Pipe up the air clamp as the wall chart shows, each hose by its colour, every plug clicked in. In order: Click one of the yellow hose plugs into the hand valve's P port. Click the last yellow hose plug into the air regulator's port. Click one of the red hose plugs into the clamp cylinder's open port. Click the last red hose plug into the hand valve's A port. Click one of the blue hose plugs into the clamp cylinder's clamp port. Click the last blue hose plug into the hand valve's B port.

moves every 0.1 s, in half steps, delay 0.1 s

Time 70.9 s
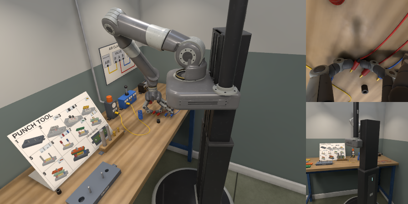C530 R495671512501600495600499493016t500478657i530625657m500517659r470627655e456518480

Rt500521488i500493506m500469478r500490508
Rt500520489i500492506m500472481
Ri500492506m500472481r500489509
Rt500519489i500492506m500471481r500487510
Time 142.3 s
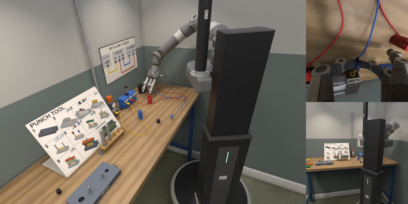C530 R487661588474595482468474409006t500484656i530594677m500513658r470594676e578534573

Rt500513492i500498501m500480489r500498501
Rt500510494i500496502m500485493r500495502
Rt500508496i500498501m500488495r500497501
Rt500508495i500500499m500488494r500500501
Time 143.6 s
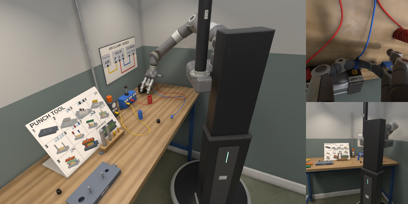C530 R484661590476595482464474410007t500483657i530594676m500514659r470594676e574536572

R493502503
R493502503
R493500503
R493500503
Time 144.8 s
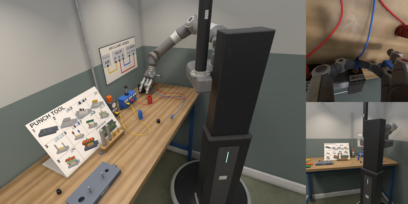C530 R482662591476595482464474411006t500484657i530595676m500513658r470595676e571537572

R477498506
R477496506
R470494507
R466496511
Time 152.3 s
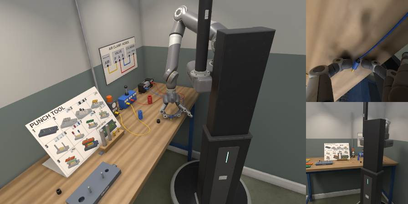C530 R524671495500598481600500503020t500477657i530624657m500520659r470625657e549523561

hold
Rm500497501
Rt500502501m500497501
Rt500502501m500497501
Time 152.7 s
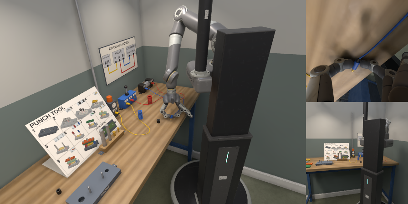C530 R524671495500598481600501503014t500479657i530624657m500517659r470625657e549523561

Rt500501500m500496499r500499501
Rt500509496i500495504m500484492r500494505
Rt500516491i500493506m500474483r500493506
Rt500518489i500492506m500472480r500492506
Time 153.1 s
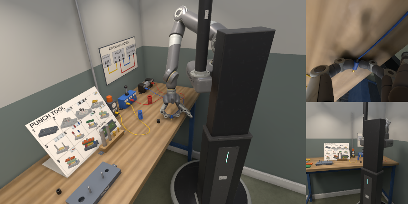C530 R524671495500598481600501503009t500481656i530622659m500513657r470622659e549523561

Rt500520489i500492506m500472481r500492506
Ri500492506m500473482r500492506
R502502500i500492505m500472482r500492505
R502490500t500520489i500492505r500492505
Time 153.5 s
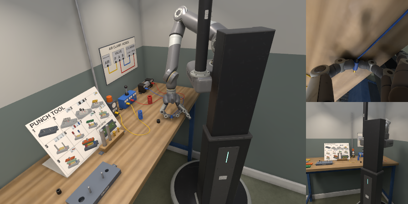C530 R524671495500598481600501503007t500482655i530613666m500512657r470612667e549524561

R500474500i500492505r500492505
R495452503i500492505r500492505e516448488
R490438511i500492505m500471480r500492505e527434486
R470438536500502500500t500517489i500492505m500474483r500492504e543444495
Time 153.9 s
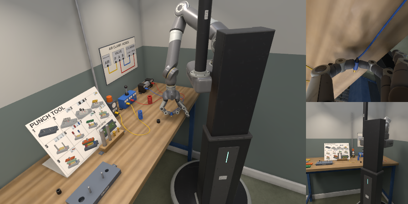C530 R523663496500598481600500502007t500483656i530604672m500512658r470602673e551517559

R446442560498506498500t500519488i500493503m500471480r500495502e552460504
R429456578495520493500i500496502e548486514
R422472585493536491500r500498501e539514520
R422486583490550486500i500498501
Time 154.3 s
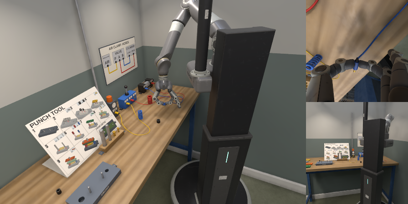C530 R511652510501598480600497491007t500483656i530597676m500512658r470596676e561508560

R425496579488560484500
R427500577490564484500
R431502576490564484500
R439502567488562486500
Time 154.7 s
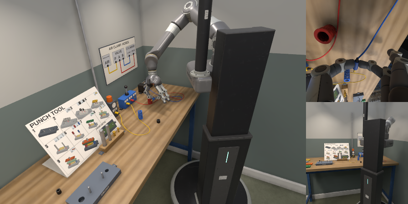C530 R494650527502596471584483449007t500483656i530595676m500512658r470595676e563516564

R446504558487560490500
R456506548487558494500
R465506539486554496500
R473506532485554496500
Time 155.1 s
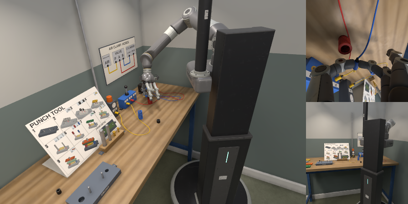C530 R482651539494592461551469420007t500483656i530595676m500512658r470595676e563525567

R476508526484554497500
R478508523484554499500
R480508521484554501500
R480508523484554499500
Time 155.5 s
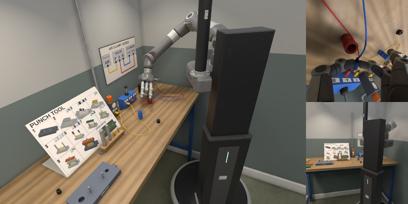C530 R476653544479587455514457411007t500483656i530595676m500512658r470595676e568532570

R480508521484552499500
R479516519486546500500
R477522519490536500500
R479530515494520501500
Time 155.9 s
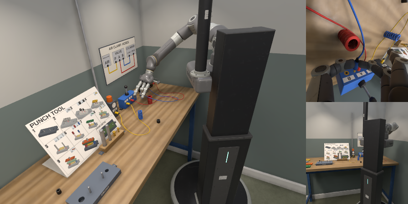C530 R471656549463582456480447417007t500483656i530595676m500512658r470595676e574537572

R482532511
R489522504t500518488i500499500m500473483r500499500
R498506502502500500500t500515491i500496501m500477487r500496501
Rt500512493i500494502m500482491r500494502
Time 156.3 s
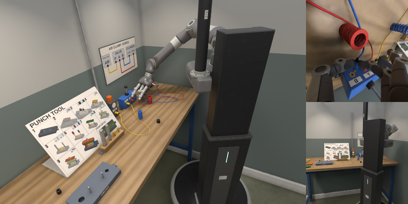C530 R468661551461581457476446420007t500483656i530594677m500512658r470594677e572544573

Rt500509495i500494502m500487494r500495502
Ri500499501m500488494r500499501
Ri500502499r500502499
Ri500504499m500487493r500504498
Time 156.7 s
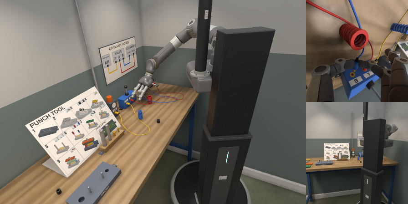C530 R468661551461581457475446419008t500482657i530590678m500513659r470590678e572543573

hold
R498500500
R491500507498502500500i500501499r500502500
R486500512498502498500
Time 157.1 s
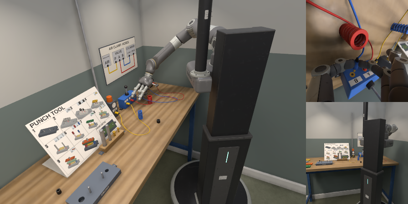C530 R468661551461581457475446420008t500482657i530593677m500513659r470593677e572543573

R486500510
R489500506
R491502503
R493502503
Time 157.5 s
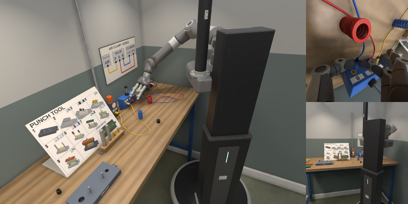C530 R465661553461582457474446420008t500482657i530594676m500513659r470595677e569544572

R494502501
R494502501
R493500503
R493500505
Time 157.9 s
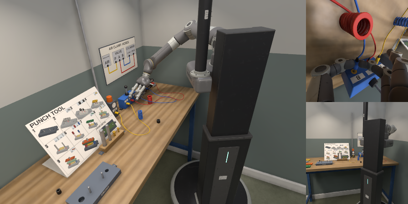C530 R463662554461582457474446420008t500482657i530594676m500513659r470594677e568545572

Rt500510494i500501500m500485492r500500499
hold
Rt500512493m500482490
Rt500514491m500479487
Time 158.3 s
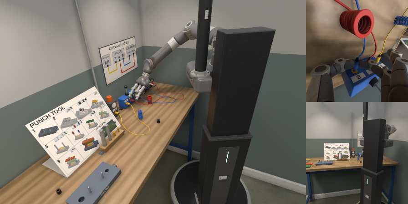C530 R463662554461582457474446420008t500482657i530595676m500513659r470594676e567546572

R496498501t500517488m500475483
R491498503t500519487m500472481
R485498506t500520486m500471480
R481496507500500500500t500522486m500470480
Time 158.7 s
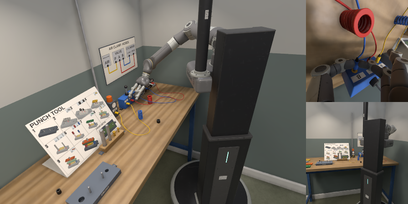C530 R462662554461582457474446420007t500482657i530595676m500512658r470594676e567546572

R476494508
R477494506
R472494508t500521487m500469478
R468494511
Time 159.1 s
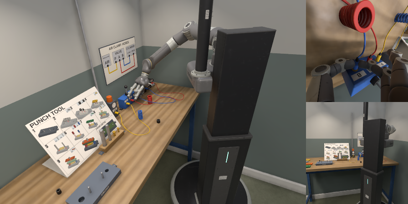C530 R461662555462582457473445421006t500483657i530595676m500512658r470595676e565547571

R463494514
hold
R472494510
R481496507
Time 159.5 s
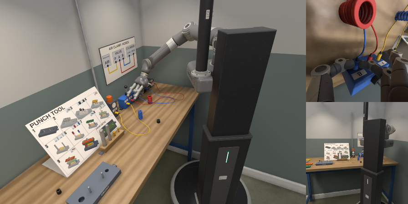C530 R460662555461581457473445421006t500483657i530595676m500512658r470596675e564548571

R489496504
R498498502
R504498499
hold
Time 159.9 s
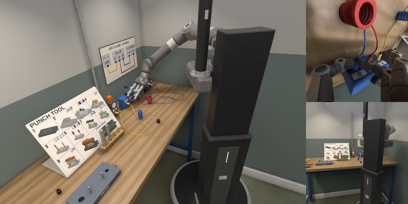C530 R460662555461581457473445421006t500483657i530595676m500512659r470596675e565547571

R503500496
hold
R504500499
R504500499500500500500
R503500496
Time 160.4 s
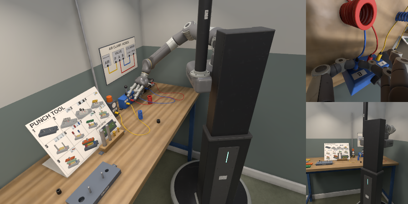C530 R460662555461581457473446420006t500483657i530595676m500512659r470596675e566547571

hold
Rt500516490m500475484
R502500498t500506497m500490495r500499500
R500500498t500499500m500500501r500501500
Rt500498500m500502500r500501500
Rt500497500m500503500r500500501
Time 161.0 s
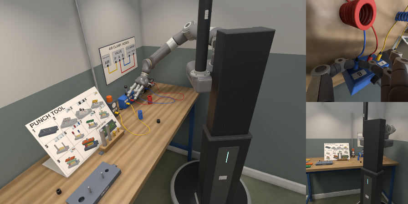C530 R460662555461581457473446420009t500481658i530595676m500513660r470596675e566547571

Rt500496499m500503499r500499500
R500500500t500492500i500515492m500510500r500513493
Rt500492500i500520489r500518490
Rt500496500i500519488m500506501r500517490
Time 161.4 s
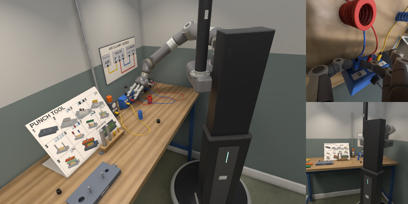C530 R460662555461582457474446420021t500476658i530602673m500520659r470603672e565547571

Rt500499500i500515489r500515489
Rt500501500i500511491r500512491
R502498500t500498500i500508493m500503500
R512488504t500489502m500512502r500504496
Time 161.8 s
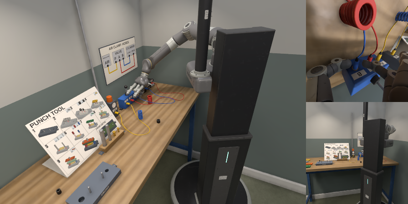C530 R460662555461582457474446420027t500473657i530621660m500524660r470622659e565547571

R523478506t500486508i500502498m500517509r500501499
R536470504t500486509r500501499
R545462499502500498500m500507506
R549448486507500495500i500501500
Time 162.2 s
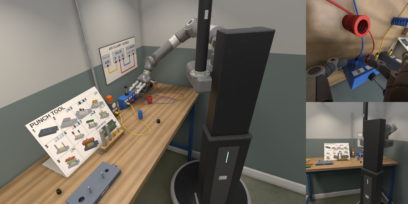C530 R466657556461582458473446420057t500460665i530624657m500540668r470624657e570542572

R549438473511498492500
R546432465516498490500
R540428462520500489500
R539426462520500489500t500501499
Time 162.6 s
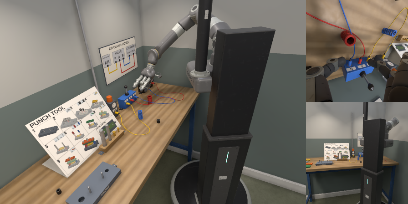C530 R477643551465588467471456415061t500456668i530625657m500541669r470625657e576521569

R537426459520500487500
R539428462520500487500
R537430461520498489500
R532440467516498490500
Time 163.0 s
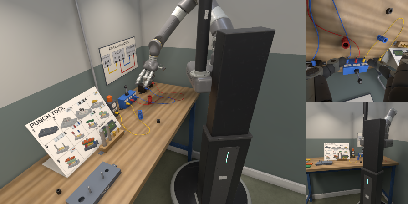C530 R486627542473595482467474409060t500458667i530625657m500541669r470625657e573493554

R524456475511500492500
R512476488507500495500
R503492496
hold
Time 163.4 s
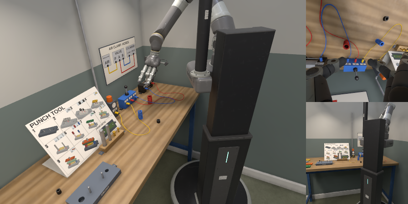C530 R490618538477597490467483407060t500458667i530625657m500541669r470625657e572478540

hold
hold
hold
hold
